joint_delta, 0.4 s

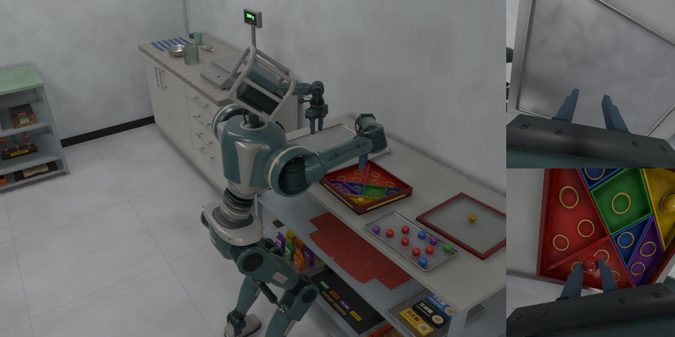R joints 101 10 -112 70 -73 76 -61, 536 -37 88, 0 -1 -100, -89 -45 0, 28. L joints 96 49 -94 87 -86 90 140, 519 281 132, 1 0 -100, 98 20 1, 43. Torso joints 337. Base. Camera -672 -1299 1118, 40 76 -52, 87 -49 -5

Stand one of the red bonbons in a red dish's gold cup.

R464404505357509509489497 L501500500500501501500500 B500500500
